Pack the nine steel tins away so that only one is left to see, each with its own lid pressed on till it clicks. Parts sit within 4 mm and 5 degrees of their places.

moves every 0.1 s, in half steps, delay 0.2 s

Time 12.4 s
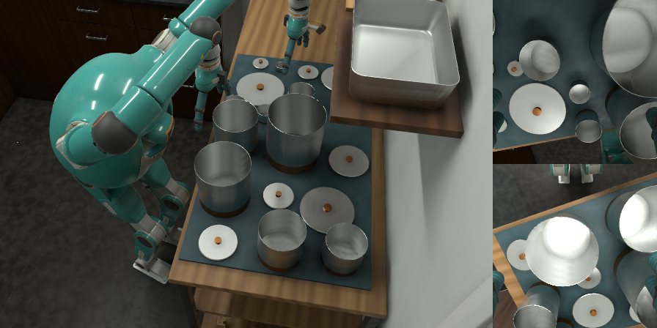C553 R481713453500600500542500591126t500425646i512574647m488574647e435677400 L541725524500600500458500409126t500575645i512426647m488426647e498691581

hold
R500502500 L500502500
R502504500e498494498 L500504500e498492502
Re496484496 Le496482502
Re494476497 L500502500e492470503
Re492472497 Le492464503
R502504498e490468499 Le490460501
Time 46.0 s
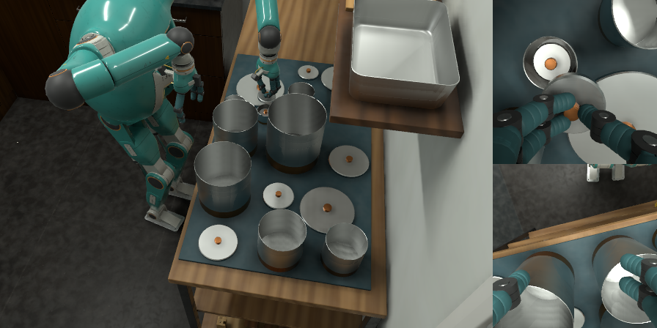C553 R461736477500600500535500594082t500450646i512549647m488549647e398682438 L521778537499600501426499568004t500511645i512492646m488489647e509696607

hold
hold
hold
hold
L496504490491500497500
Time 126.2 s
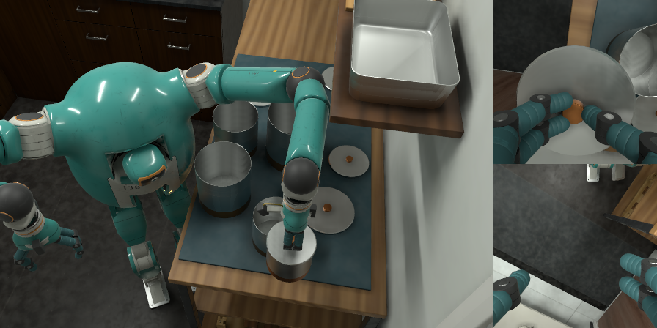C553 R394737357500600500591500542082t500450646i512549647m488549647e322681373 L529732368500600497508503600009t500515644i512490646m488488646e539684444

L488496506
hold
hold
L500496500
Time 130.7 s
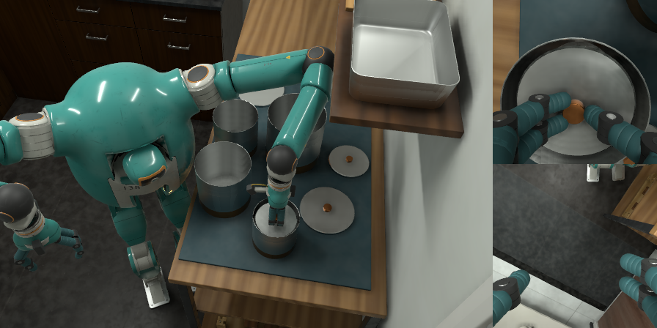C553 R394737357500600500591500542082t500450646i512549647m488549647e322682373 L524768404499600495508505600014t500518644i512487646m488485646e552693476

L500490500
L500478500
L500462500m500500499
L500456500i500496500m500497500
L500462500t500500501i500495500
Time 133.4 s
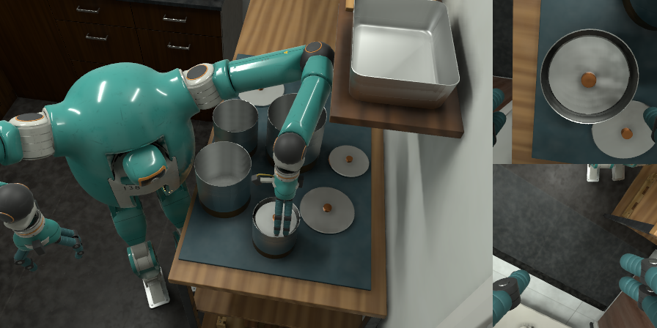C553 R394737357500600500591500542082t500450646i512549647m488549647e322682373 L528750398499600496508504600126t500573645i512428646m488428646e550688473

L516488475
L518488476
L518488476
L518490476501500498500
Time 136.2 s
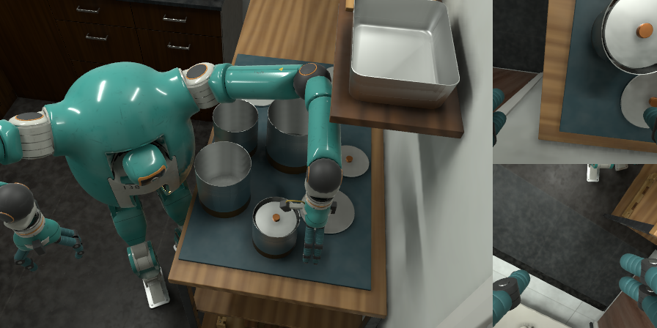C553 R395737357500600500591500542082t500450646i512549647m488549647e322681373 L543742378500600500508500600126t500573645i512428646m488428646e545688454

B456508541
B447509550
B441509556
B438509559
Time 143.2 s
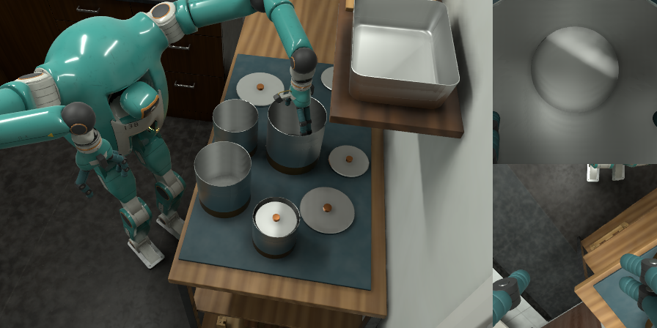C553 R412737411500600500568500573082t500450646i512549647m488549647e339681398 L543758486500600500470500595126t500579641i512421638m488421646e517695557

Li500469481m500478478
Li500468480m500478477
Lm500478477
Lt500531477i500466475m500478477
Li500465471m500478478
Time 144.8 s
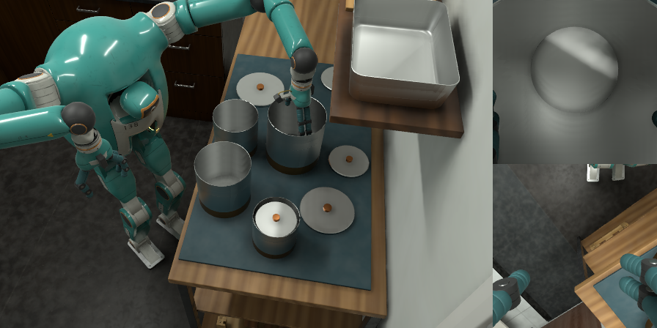C553 R412737411500600500568500573082t500450646i512549647m488549647e339681398 L543758486500600500469500595126t500579641i512421646m488421646e517695557

L499498503t500534473i500480478m500477477
L499488503i500477481m500477477
L501478497t500534473i500475483m500477477
L501470486i500472483m500476477
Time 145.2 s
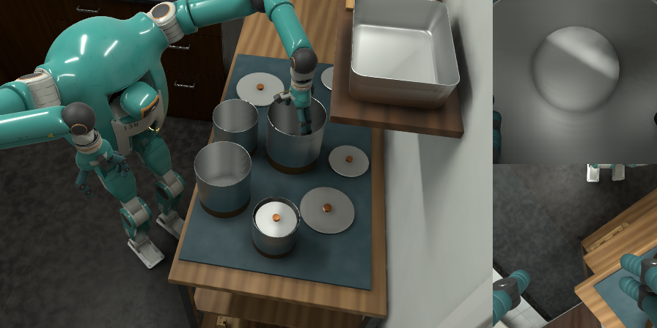C553 R412737410500600500568500573082t500450646i512549647m488549647e339681398 L543758486500600500469500595126t500581640i512424639m488424647e517695557

L500472469502502499500t500533473i500470483m500476477e495486465
L504480453503504501500t500534472i500469482m500476477e495490447
L506484445i500469481m500476477
L502490445502504499500i500467480m500476477
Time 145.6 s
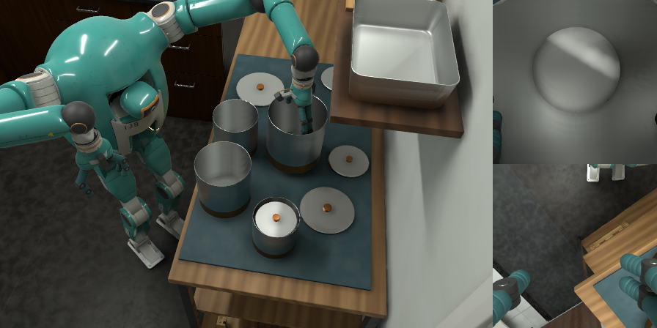C553 R412737411500600500568500573082t500450646i512549647m488549647e339681399 L543753480500600501471499596126t500581640i512423639m488423647e516692550

L491486451t500535471i500466478m500476477
L480492460500504500500i500465477m500476477
L473498474t500536470i500464473m500476477
L466506486500502500500i500463468m500477477
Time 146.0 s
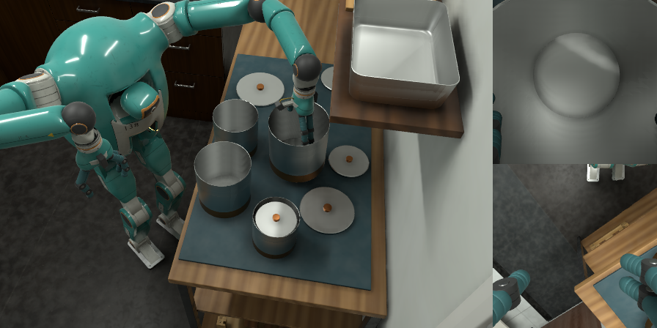C553 R412737411500600500568500573082t500450646i512549647m488549647e339681398 L542751470500600501473499596126t500580641i512421645m488422647e515693540

L467508496500502500500i500461465m500477477
L475506501i500463467m500477477
L485502502500502500500i500465468m500477477
Li500467470m500477477
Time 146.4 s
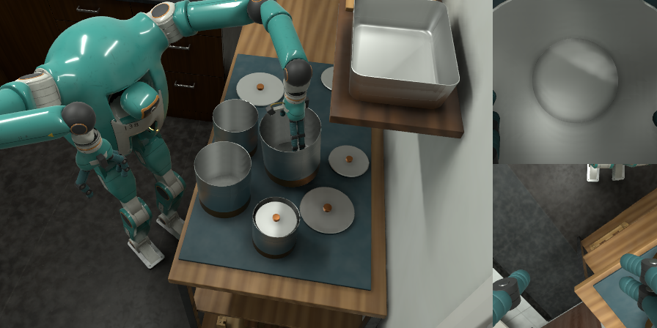C553 R412737411500600500568500573082t500450646i512549647m488549647e339681398 L535753468499600501474498597126t500579641i512421646m488422646e515693540

Li500469472m500477477
L500498500i500471473m500477477
Li500474475m500477477
Li500476477m500477477
Li500479479m500477477
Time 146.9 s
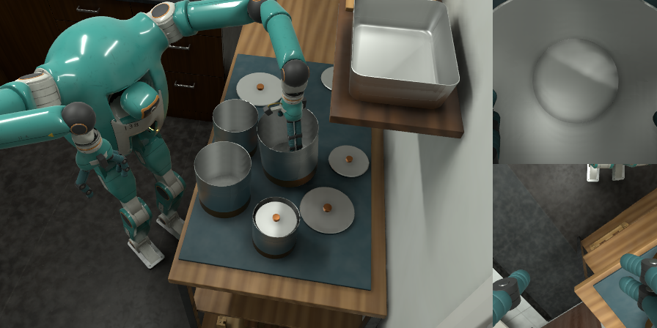C553 R412737411500600500568500573082t500450646i512549647m488549647e339681398 L535753469499600501475498597126t500580641i512422646m488422647e516693541

Lt500536470i500482480m500477477
L500498500499500503500t500535471i500477476m500476477
L500500500499500505500t500533473m500475477
L499502498495500508500i500474480m500474476
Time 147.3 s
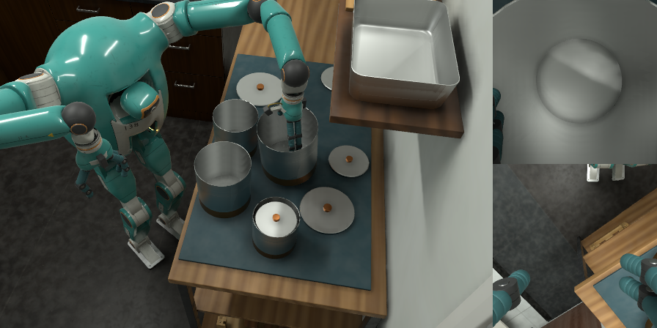C553 R412737411500600500568500573082t500450646i512549647m488549647e339681398 L535753469499600501475499597126t500584638i512426643m488427649e516693541

L500502500492500510500t500530475i500472482m500474476
L501504502493500511500t500529477i500470483m500474476
L500508500496498509500i500468482m500473476
L499512498496498505500t500528478i500466481m500473476
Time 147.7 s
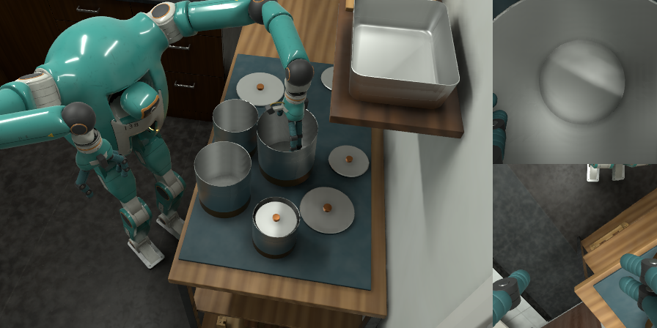C553 R412737411500600500568500573082t500450646i512549647m488549647e339681398 L535754468493600497476501597126t500585638i512426639m488428649e516695542

L499514498498500501500t500528477i500465480m500474476
L500512500i500465480m500474477
L498512501t500522486i500476489m500481482e498496497
L497514499506500494500t500527480i500469476m500479478
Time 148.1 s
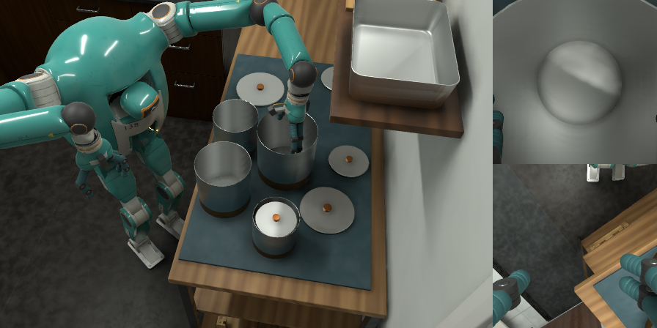C553 R412737411500600500568500573082t500450646i512549647m488549647e339681398 L535756468490599495475503597126t500581641i512422643m488424647e517697543

L495510496507500489500t500524484i500471477m500481481
L493510497509502485500t500523484i500467473m500483486
L495510496508502486500t500522485i500467472m500483490
L493508497t500522486i500469474m500483492
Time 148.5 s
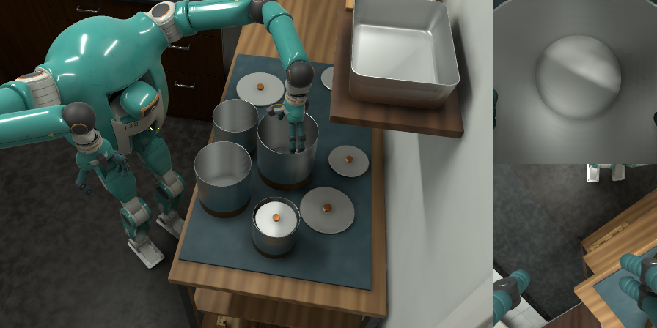C553 R412737411500600500568500573082t500450646i512549647m488549647e339681398 L535757469495600497474502597126t500580642i512422646m488422638e516695542

L495508499503500498500t500514493i500482484m500493498
Lt500513494i500485486m500495500
Lt500512494i500489487m500496501
Lt500510494i500490491m500497503
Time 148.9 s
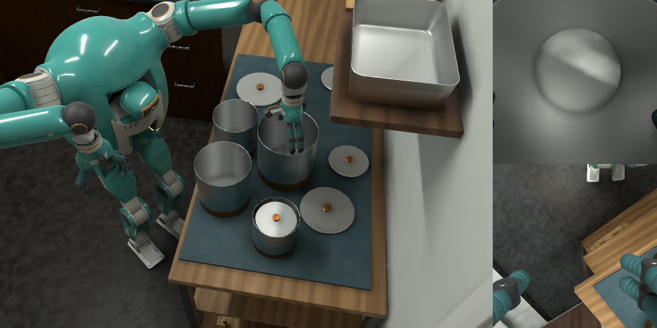C553 R412737411500600500568500573082t500450646i512549647m488549647e339681398 L535757468500600499475501597126t500580644i512421643m488422639e516694542

L496500498t500494502i500496500m500505506
L496486498t500486504i500502505m500510506
L496466498t500487504
L499446498t500486504i500507505m500511504
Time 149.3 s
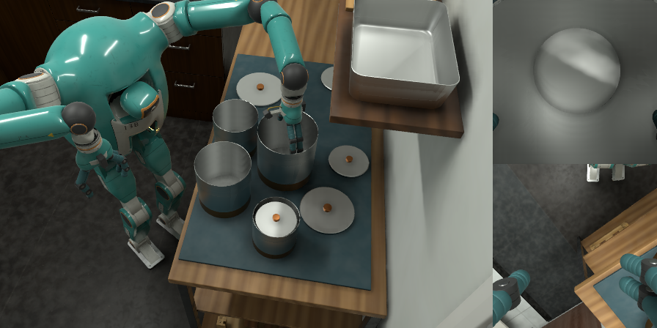C553 R412737411500600500568500573082t500450646i512549647m488549647e339681398 L535757468500600500475500597126t500579644i512421640m488423644e516694541

L500438500t500482504i500512505m500514504
L500452500t500480503i500515505m500516503
L500478500t500510497i500501501m500493498
L500496500i500496499
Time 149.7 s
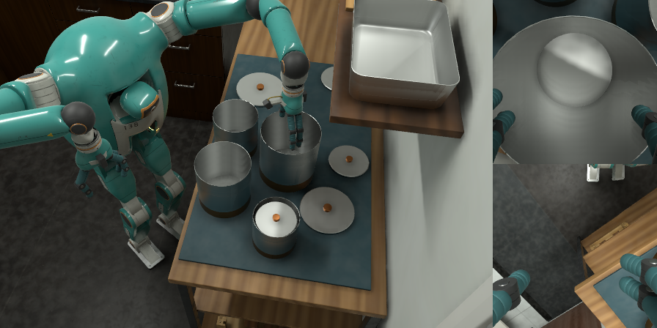C553 R412737411500600500568500573082t500450646i512549647m488549647e339681398 L534745468500600499475501597102t500556650i512432648m488441650e514690541

hold
L500500500
L500498500
L503494501
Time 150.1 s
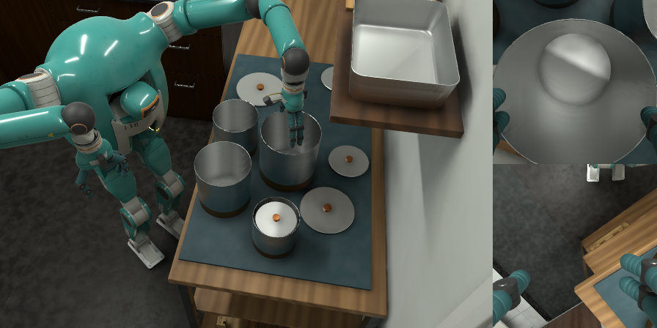C553 R412737411500600500568500573082t500450646i512549647m488549647e339681398 L535744468500600500475500597126t500572646i512429647m488429647e514689541

L502492499
L500496500
hold
hold
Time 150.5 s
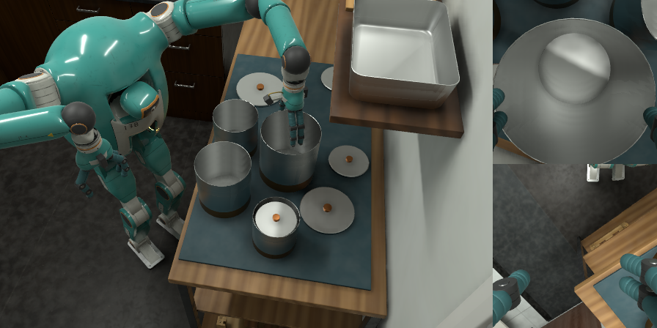C553 R412737411500600500568500573082t500450646i512549647m488549647e339681398 L535743468500600500475500597126t500573646i512428647m488429647e514689540

L500488500t500497500i500502500m500502500
L497476499t500495500i500505500m500504500
L482476490t500495500
L464486480500502500500t500496500i500504500m500504500
L442496467t500497500i500504500m500504500
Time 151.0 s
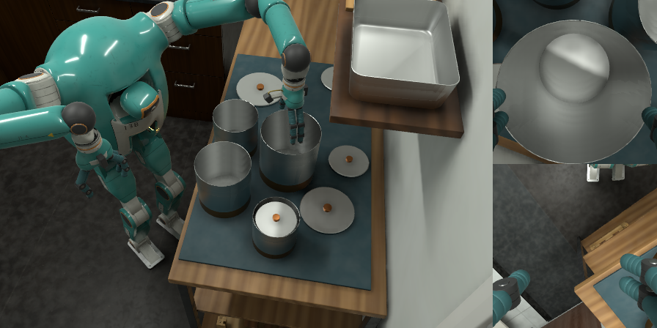C553 R412737411500600500568500573082t500450646i512549647m488549647e339681398 L534740468500600500475500597121t500569646i512432647m488432647e513688540

L427504458500504500500
L417508452i500499500m500500499e487490463
L414510452500504500500t500494502i500505501m500504501e484488458
L414512452500504500500t500499500i500501500m500501500e483492457
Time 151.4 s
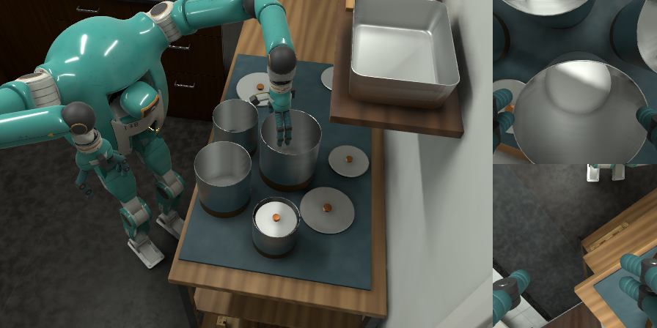C553 R412737411500600500568500573082t500450646i512549647m488549647e339681398 L521739460500600500477500597112t500566646i512436647m488436647e512686534

L415516453500504500500t500494501i500506501m500505501e482498452
L418520454t500501499i500499499m500500499e481500453
L421524455499504503500t500495500i500503500m500504500
L429526461t500503499i500498499m500498499
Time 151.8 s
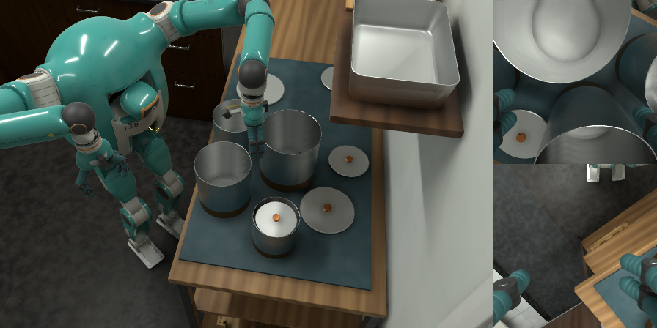C553 R412737411500600500568500573082t500450646i512549647m488549647e339681398 L503742450501600500480500598106t500562647i512439648m488439648e508685524

L443524469500502500500
L461518479
L476512487
L489506493498502501500
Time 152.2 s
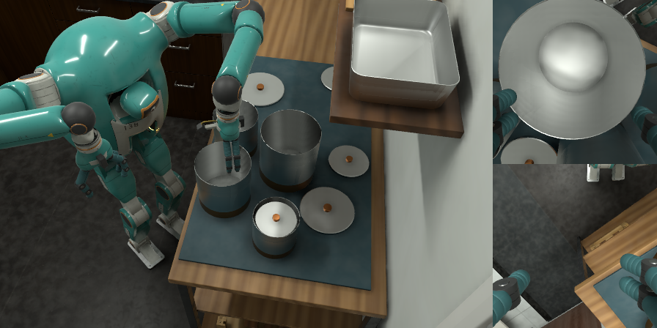C553 R412737411500600500568500573082t500450646i512549647m488549647e339681398 L489747443500600501482500598108t500563646i512438647m488438647e504687516

hold
hold
hold
L498516501
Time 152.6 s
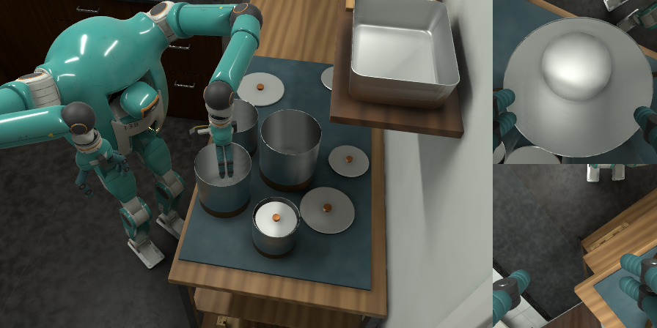C553 R412737411500600500568500573082t500450646i512549647m488549647e339681398 L486748441500600500482500598109t500564646i512438647m488438647e504687515

L497534502
L497554502e504518495
L498562501
L500554500
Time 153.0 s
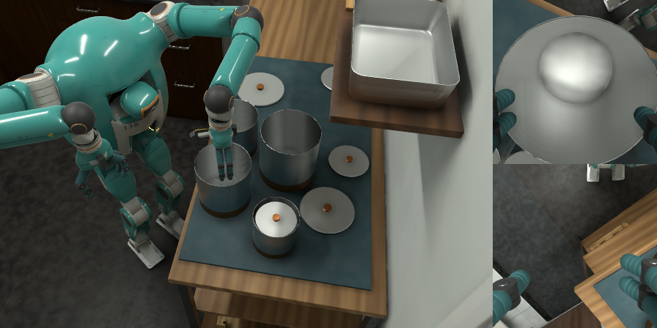C553 R412737411500600500568500573082t500450646i512549647m488549647e339681398 L486753442500600500482500598109t500564646i512438647m488437647e504689515

L500540500
L500520500
hold
hold
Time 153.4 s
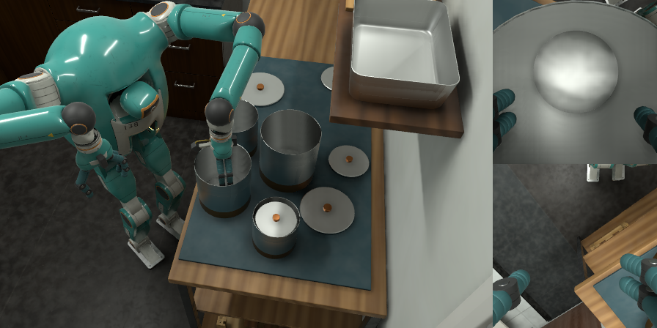C553 R412737411500600500568500573082t500450646i512549647m488549647e339681398 L486764442500600500482500598109t500564646i512438647m488437647e505694514

Lt500503500i500496500m500496500
Lt500509501i500489500m500489500
Lt500512499i500487499m500487499
hold
Lt500507498i500492498m500493498
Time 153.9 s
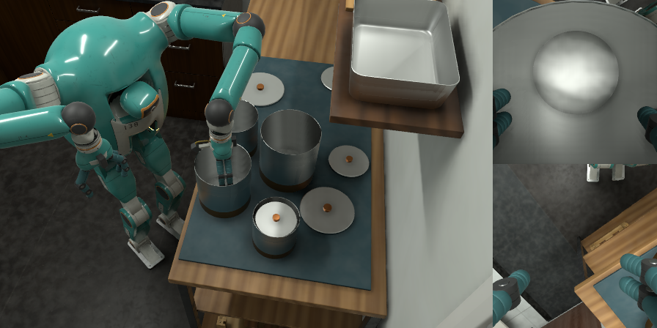C553 R412737411500600500568500573082t500450646i512549647m488549647e339681398 L486764442500600500482500598124t500571647i512430647m488430647e505694514

L501500497t500508497i500491497m500492497
Lt500509496i500490496m500490496
Lt500510495i500488495m500489496
Lt500511494i500487494m500488495
Lt500512494i500486494m500487495
Lt500514494i500485493m500486494
Lt500515493i500484492m500485493
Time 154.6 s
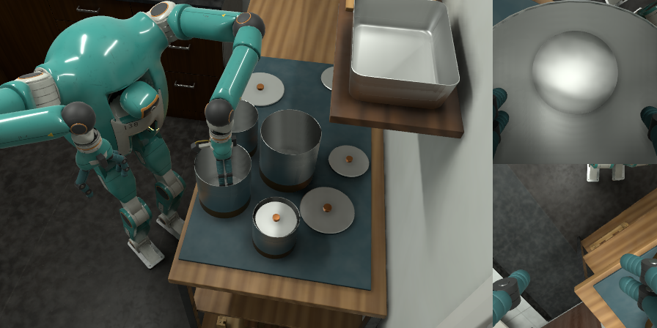C553 R412737411500600500568500573082t500450646i512549647m488549647e339681398 L486764442500600500482500598124t500570646i512430648m488429648e505694514

L501500497500500500500i500483492m500484492
Li500482491m500483492
Lt500515493i500482491m500483491
Lt500514494i500481491m500482491
Li500480490m500482490
Lt500514494m500481490
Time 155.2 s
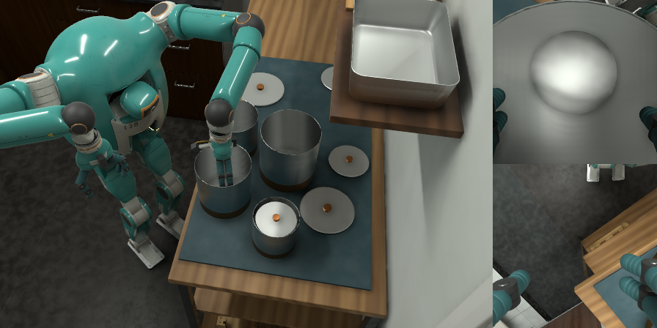C553 R412737411500600500568500573082t500450646i512549647m488549647e339681398 L486764442500600501482499598124t500569646i512428647m488428647e505694514

Li500480489m500481490
Lt500514494i500479489m500480490
Lt500514495i500479489m500480490
Lt500513495i500478489m500479490
Li500478488
Lm500480489
Li500479488
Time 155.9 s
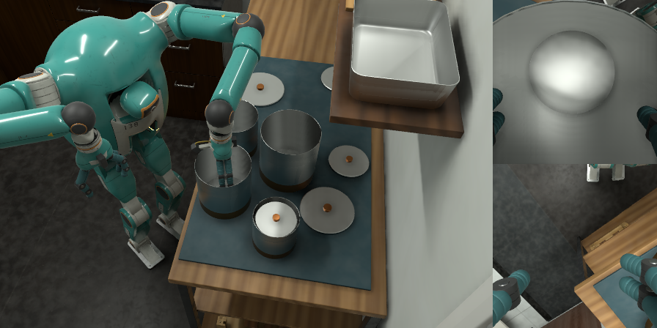C553 R412737411500600500568500573082t500450646i512549647m488549647e339681398 L486764442500600502482498598124t500566648i512425646m488425646e505694513

Lm500480489
Lt500516494m500480489
Li500478488
hold
Lt500517493m500480489
Li500478487
Lt500518492
Lt500519492m500480488
hold
Lt500519492
Lt500520491
hold
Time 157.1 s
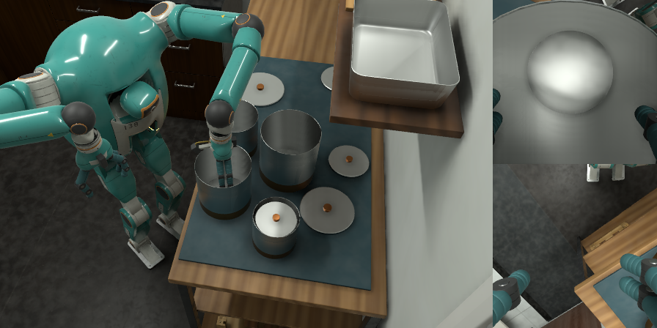C553 R412737411500600500568500573082t500450646i512549647m488549647e339681398 L486764442499600502482498598124t500566648i512425646m488425646e505694513

hold
Lt500520491i500477486m500479488
hold
Lt500521491
Lm500478488
Li500476486
hold
Lt500521490m500478487
hold
Li500475486
Lt500522490i500475485m500477487
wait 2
Lm500477486
L500502500i500474485
hold
L500504500
Li500474484
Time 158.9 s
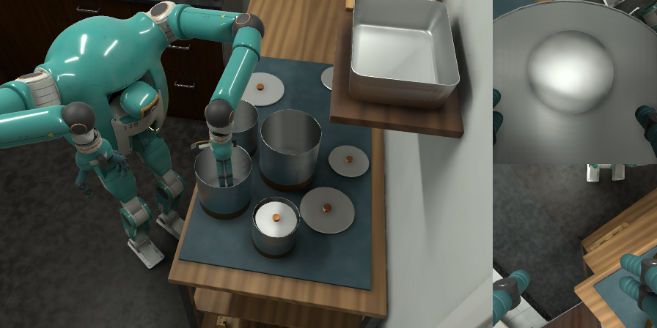C553 R412737411500600500568500573082t500450646i512549647m488549647e339681398 L486764442500600502482498598124t500566647i512425646m488425646e505694513

Li500474483m500476486
L502502499
L500492500
L500480500i500473483
L503460501t500522490m500476485
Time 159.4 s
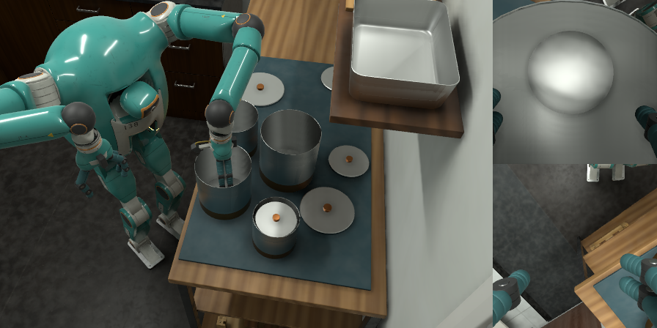C553 R412737411500600500568500573082t500450646i512549647m488549647e339681398 L486764442499600502482498598124t500566647i512425646m488425646e505694513

L507442503t500523490
L509426504m500477486e493462511
L510414505e490458511
L514402508t500524489e488456512
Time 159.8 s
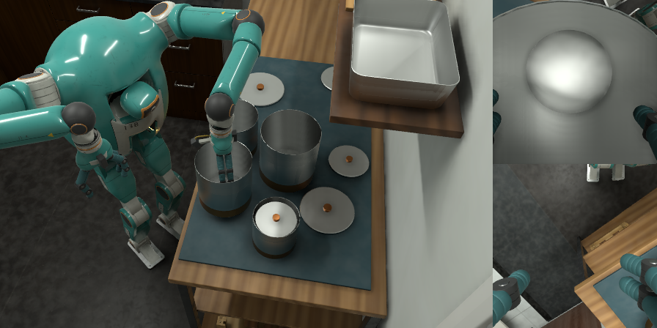C553 R412737411500600500568500573082t500450646i512549647m488549647e339681398 L486757442500600500482500598124t500564648i512424645m488423645e505691515

L517394508t500525489e486456511
L517392508i500476485m500479487e483458506
L515394509503500501500t500526488e479460504
L515404509t500526488e478464502
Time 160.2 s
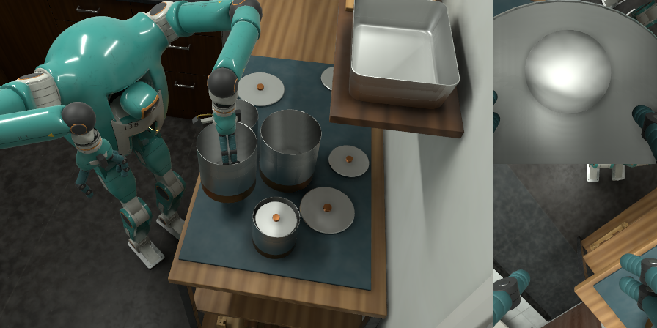C553 R412737411500600500568500573082t500450646i512549647m488549647e339681398 L490734444500600500482500598124t500563648i512423645m488423645e502680518

L517416508i500476486
L524434513t500527488m500480488
L536454520
L552470527t500527487i500477485
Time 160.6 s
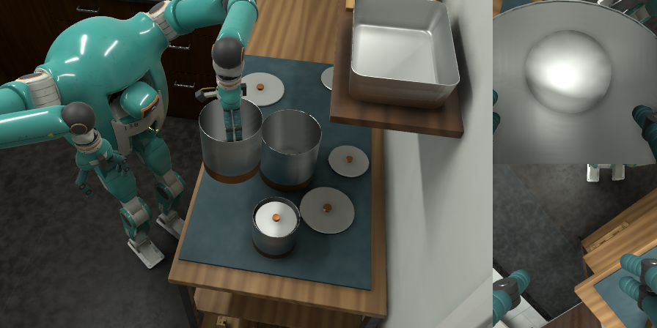C553 R412737411500600500568500573082t500450646i512549647m488549647e339681398 L493714446499600501483499598124t500563648i512423645m488423645e498674518

L567482537t500527487
L581494544m500480488
L589498549t500527487e520502537
L590498548
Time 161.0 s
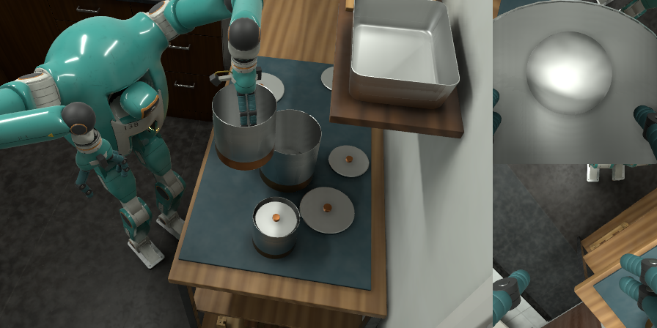C553 R412737411500600500568500573082t500450646i512549647m488549647e339681398 L503709451499600501483499598124t500565648i512424646m488424645e500674522

L585498547502500499500
L574500541
L564500536
L553502529
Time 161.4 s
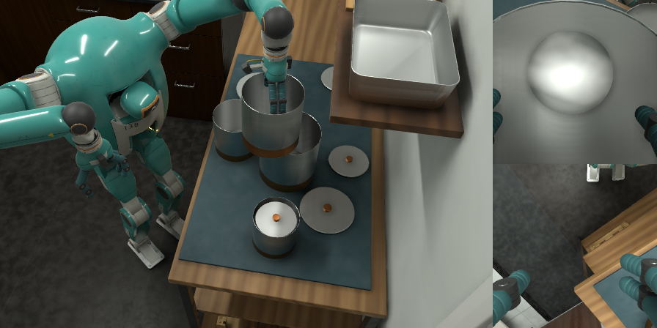C553 R412737411500600500568500573082t500450646i512549647m488549647e339681398 L524709462499600502483498598124t500566647i512425646m488425646e505676530

L541504524i500474484
L529504517m500478487
L518502510t500525488
L509500504m500477487
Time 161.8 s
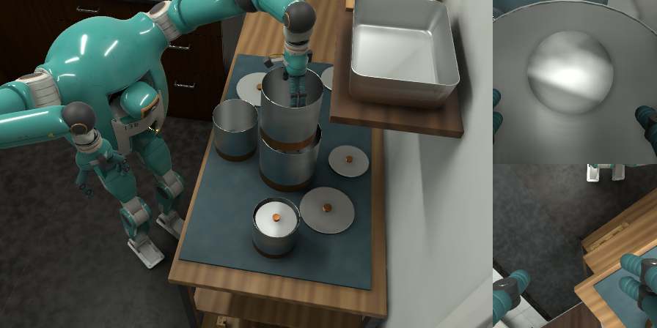C553 R412737411500600500568500573082t500450646i512549647m488549647e339681398 L534710468499600502483498598124t500566647i512425646m488425646e507678531

hold
hold
L498498501i500474483
hold
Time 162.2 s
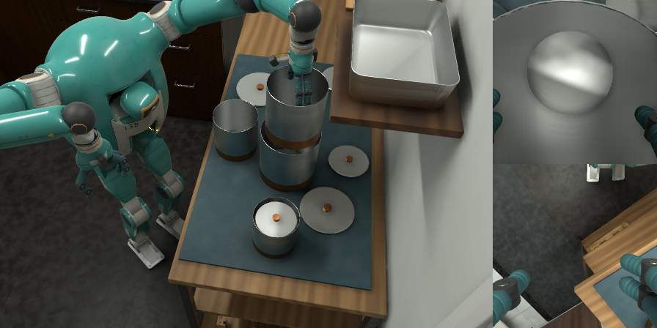C553 R412737411500600500568500573082t500450646i512549647m488549647e339681398 L537711469500600502483498598124t500565647i512425646m488424646e507678532

Lt500525489
Li500473484
hold
hold
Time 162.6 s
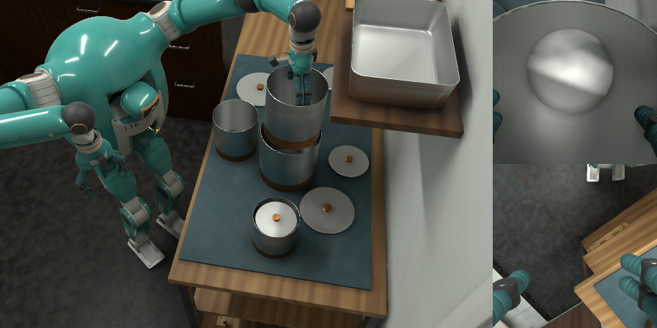C553 R412737411500600500568500573082t500450646i512549647m488549647e339681398 L537711469500600502483498598124t500565647i512425645m488424646e507678532

L501500502
L499502503501500497500
L499504503t500526488i500475484
L499506503
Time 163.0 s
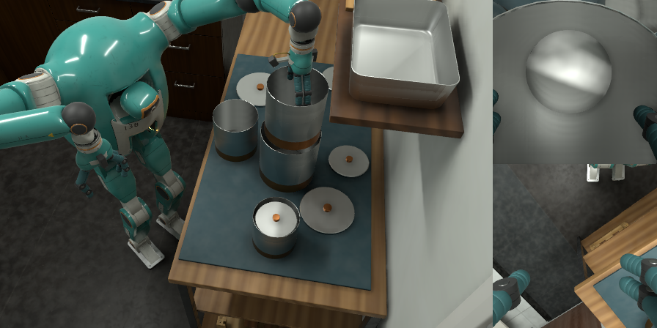C553 R412737411500600500568500573082t500450646i512549647m488549647e339681398 L537711469500600502483498598124t500564648i512423645m488423645e507678532

L499510503m500479488
L500512500
L499510498i500475485
L499508498t500527488
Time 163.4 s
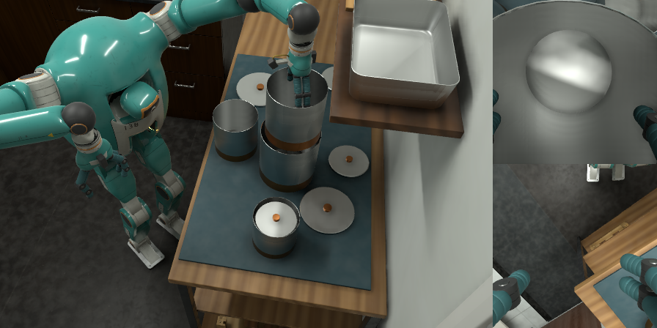C553 R412737411500600500568500573082t500450646i512549647m488549647e339681398 L537713470501600502483498598124t500564648i512424645m488423645e508679533

L498504501t500527487
Lm500480487
Lt500527487
Li500475484
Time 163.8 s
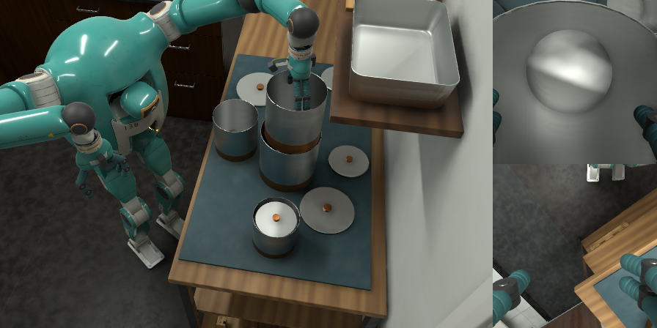C553 R412737411500600500568500573082t500450646i512549647m488549647e339681398 L537715469501600502483498598124t500565648i512424646m488424646e509680534

Lt500527487
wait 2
L500504500
L500516500e501500506
L500532500i500474483m500478488
